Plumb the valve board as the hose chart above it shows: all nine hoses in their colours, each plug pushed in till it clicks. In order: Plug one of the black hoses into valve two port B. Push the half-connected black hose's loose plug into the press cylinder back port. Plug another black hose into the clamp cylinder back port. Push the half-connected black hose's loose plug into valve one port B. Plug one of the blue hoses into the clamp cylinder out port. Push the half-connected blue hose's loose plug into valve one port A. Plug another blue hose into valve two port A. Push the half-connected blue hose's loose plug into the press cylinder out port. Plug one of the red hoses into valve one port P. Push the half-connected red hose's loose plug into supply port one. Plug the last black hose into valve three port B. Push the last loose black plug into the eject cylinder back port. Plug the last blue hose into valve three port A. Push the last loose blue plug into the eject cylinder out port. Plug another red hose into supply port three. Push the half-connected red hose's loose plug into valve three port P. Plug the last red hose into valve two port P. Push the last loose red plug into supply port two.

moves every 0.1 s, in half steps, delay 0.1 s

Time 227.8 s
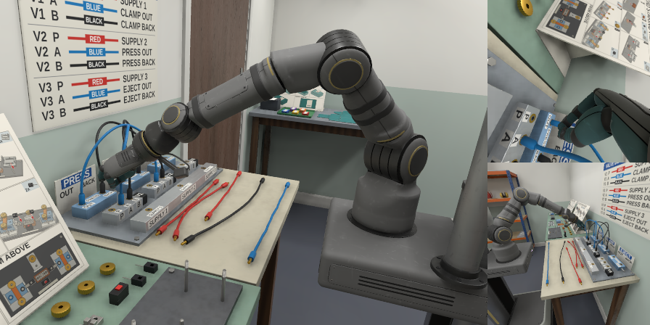C518 R435576430462574555420504440000t510533604i516540604m505537559e542504411

Rt502503499i501502500
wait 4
Rm500500499
hold
hold
hold
Ri500502500
hold
Ri500502500
Ri500502500
Ri500502500
Ri500502500
Ri500502500
Ri500502500
Ri500502500
Ri500502500
Ri500502500
Ri500502500
Ri500502500
Ri500502500
Ri500502500
Ri500502500
Ri500502500
Ri500502500
Rt501502499i500502500
Ri500502500
Ri500502500
R502496502498500500500
R508482501488504497500t501499500i500505501m500500501
R518470502476508494500t501492500i499513502m500500503
R534482501459514488500t501488501i498518502m500500504
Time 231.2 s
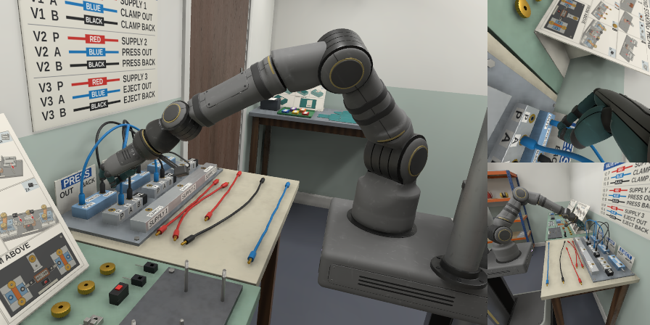C518 R435575430463576553420503440000t510532603i516540605m505537558e542504411

R546502504445518485500t501490500i498518501
R556518507435522482500i499509499e513476535
R558516506432522479500t501499500i499503499
R560510508430522479500
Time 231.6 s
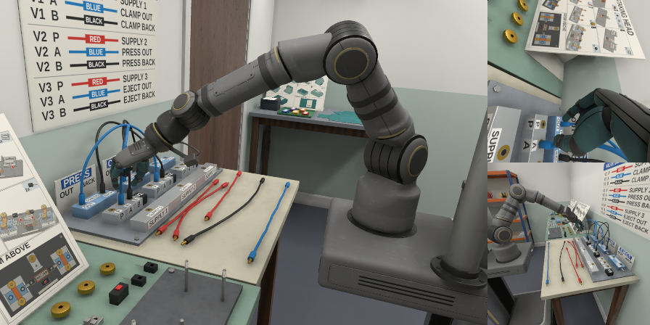C518 R443575430474591532414493449013t511521604i515557606m505537562e545500414

R560504508430522479500
R559500510430522479500i499499500
R557500512430524479500t501501500
R555500513430524479500
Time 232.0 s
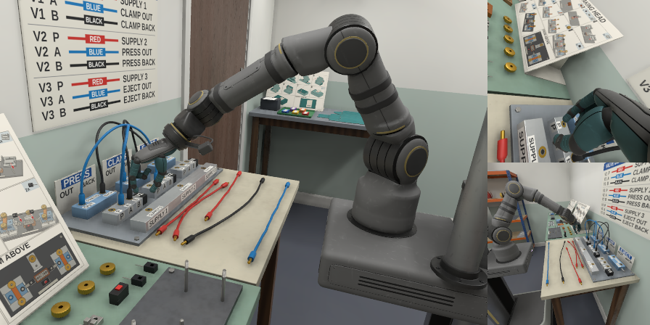C518 R453577430486599497407486465012t512522604i514557606m505537562e547497420

R553504515430522479500
R551508517430522479500
R550514519430522479500
R546524521430522479500
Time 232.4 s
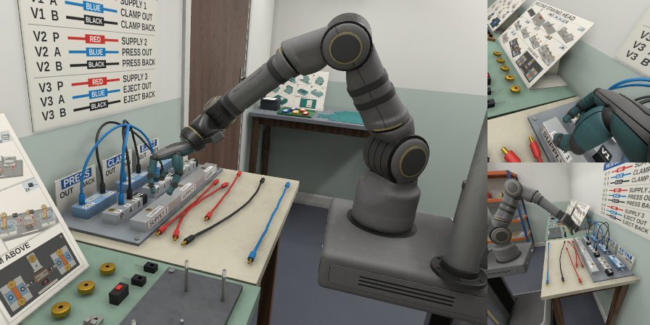C518 R462577431494592460402486483011t512522604i513556606m505537562e547495426

R544534520432522479500t500501500e461528530
R537558514439520482500e447542525
R529578507451516485500
R518582498467512491500
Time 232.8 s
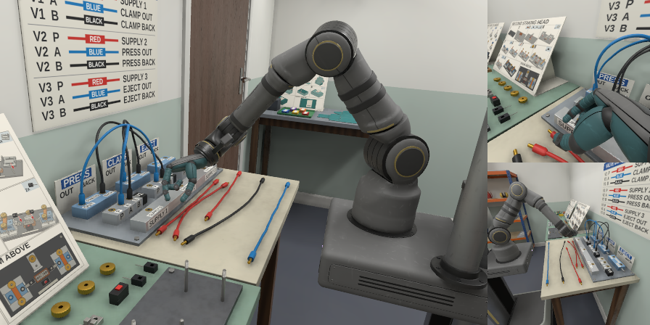C518 R469583432496572431400494498011t512523604i513556606m505537562e542499431

R511570493
R505544492
hold
R500508498
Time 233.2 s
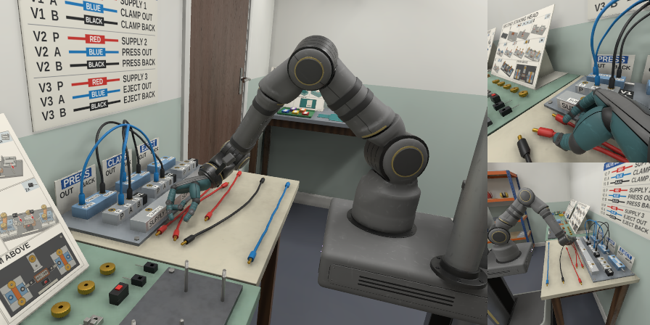C518 R471593431496564423400496503010t512523604i513556606m505537562e535506434

hold
hold
hold
R499508494502492500500
R497516488504486500500
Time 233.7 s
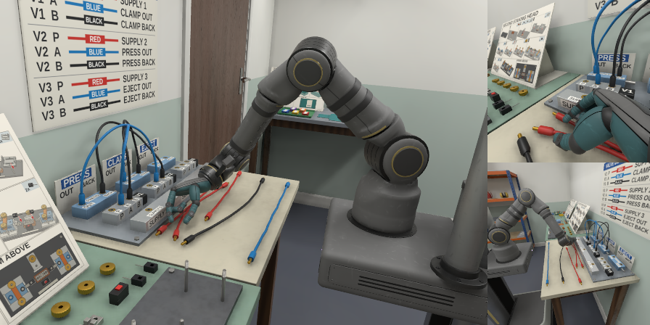C518 R471594431496564423400496503010t512523604i513556606m505537562e534507434

R496522482504486500500
R498522480t501501501i500496500
R500518482t500503501i500494500
R501514486t500504500i500493499
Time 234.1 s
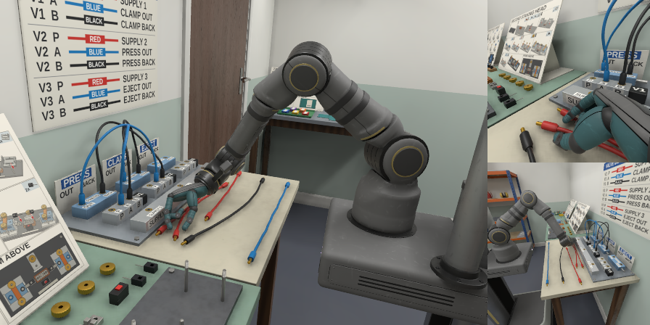C518 R470598428500566424400496496009t513524604i513554606m505537562e532509433

R501510490t499505500i500493500
Rt498505500i500494500
R500508496i501494500
Rt498506500i501494499
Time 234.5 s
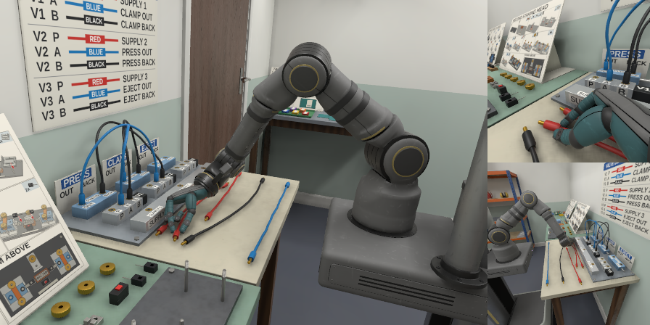C518 R470598427500565424400496496001t515528605i513547606m505537562e532509433

Rt498505498i501493498
Rt498513495i502485494m500500498
R500500498t498514495i502484494m500500497
R502494498t498509497i502489496
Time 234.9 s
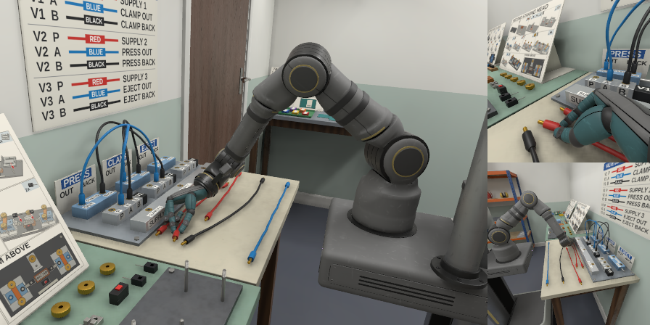C518 R470598426500565424400496496000t515530605i514545606m505537561e532510433

R502486498m500500498
R502480500
R500482502m500500498
Rm500500498
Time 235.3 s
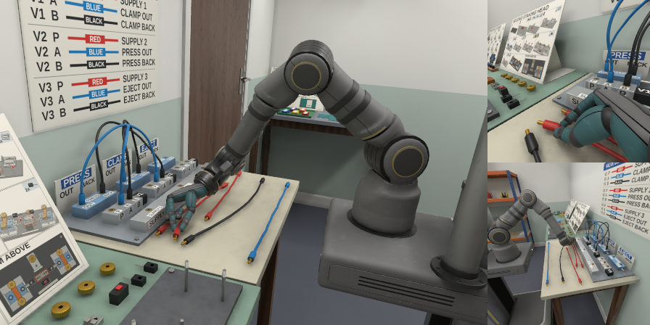C518 R470596426501566425400496496000t515530605i514545606m505537559e533508432

Rm500500498
hold
Rm500500499
hold
R500478498506498503500
R501440490518494506500
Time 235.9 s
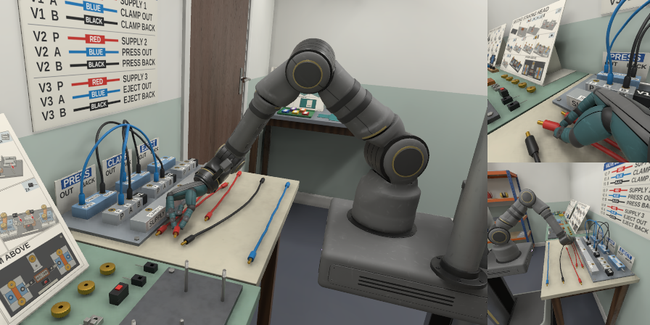C518 R470595426501566425400496496000t515530605i514545606m506537556e533508432

R500408480533488511500
R497398468551484517500
R494410457564480520500
R493430451570478523500
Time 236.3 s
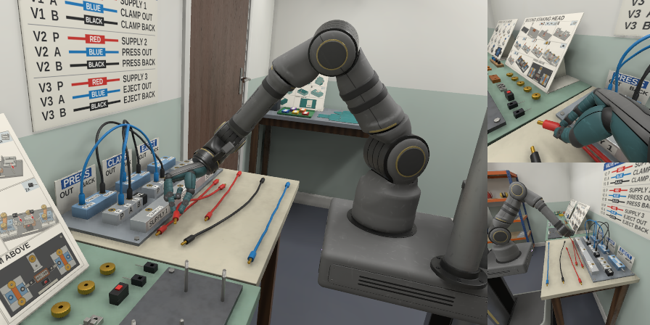C518 R470583423501579439401492488000t515530605i514545606m506537556e543498429

R493448449572478525500
R493464449574478525500
R493474451574478525500
R491482451574476525500e545486472
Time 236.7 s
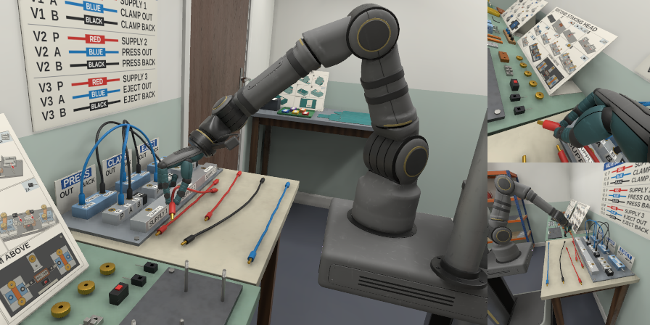C518 R469576416495597475405487472000t515530605i514545606m506537556e557490425

R490488453574476525500
R488492455574476525500
R475492467574476527500
R455490486574476527500
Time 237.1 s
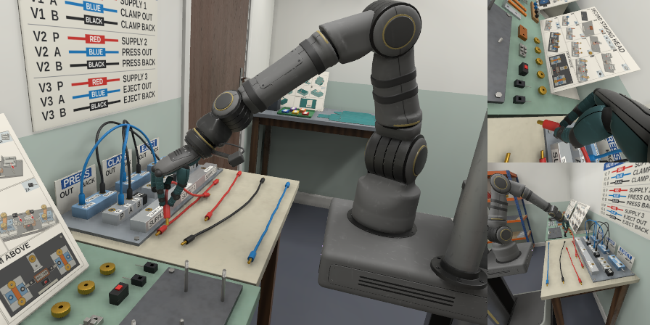C518 R467574410483597514411491455000t515530605i514545606m506537556e563489420

R426492517570478525500
R396494552560482522500
R379502583549486517500
R376514599535490511500m500500501
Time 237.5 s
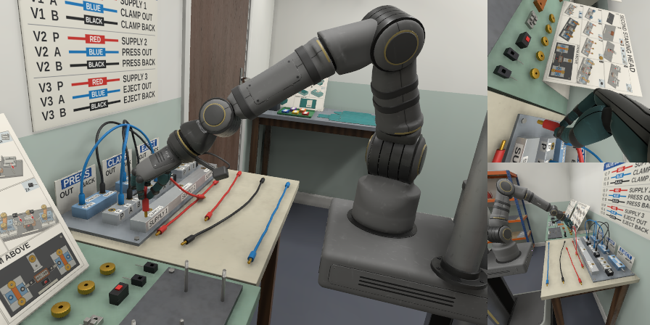C518 R454572414467583546418499443000t515530605i514545606m506537556e560493409

R392520596521492508500
R416520578512496505500
R446516555m500500501
R471510531
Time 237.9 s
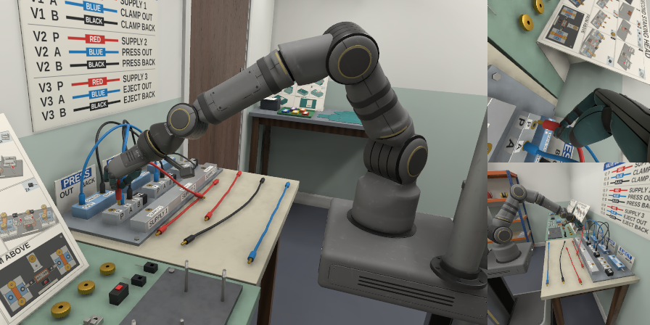C518 R437575428462575555420504439000t515530605i514545606m505537557e545500413

hold
hold
Rm500500499
hold
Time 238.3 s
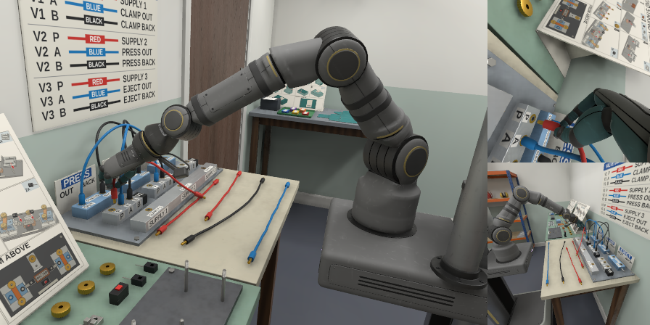C518 R435576430462574555421504439000t515530605i514545606m505537557e541502416

Rm500500498
hold
hold
hold
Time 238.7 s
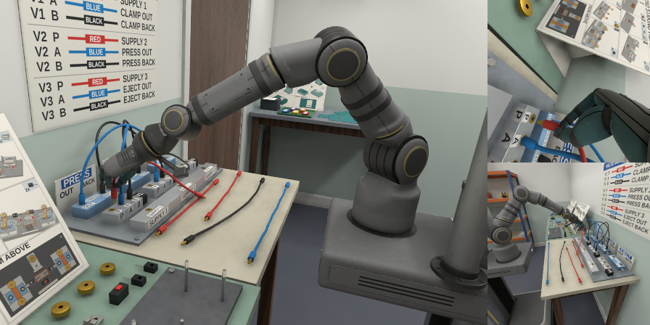C518 R435576430461574555421503439000t515530605i514545606m506537556e541502417

hold
hold
hold
hold
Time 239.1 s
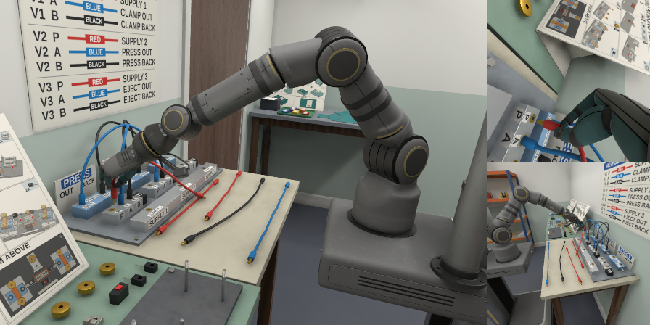C518 R435576430461574555421503439000t515530605i514545606m506537555e541502417

hold
hold
hold
hold
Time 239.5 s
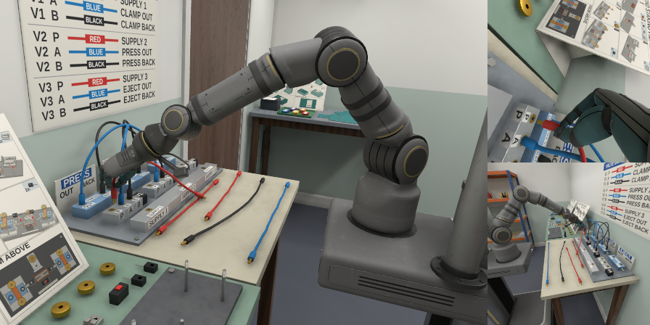C518 R435576430461574555421503439000t515530605i514545606m506537555e541502417

hold
hold
hold
R498510500
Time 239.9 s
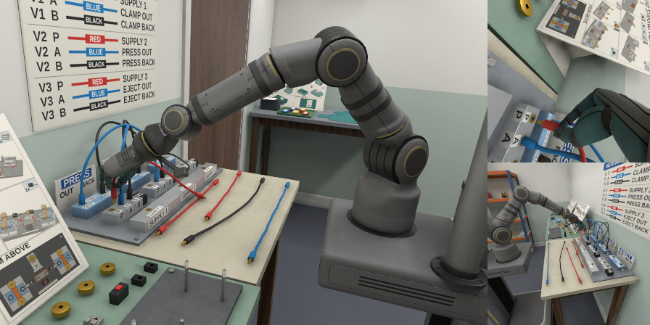C518 R435576430461574555421503439000t515530605i514545606m506537555e541502417

R496520500
R494522499
R492516501
R492512503
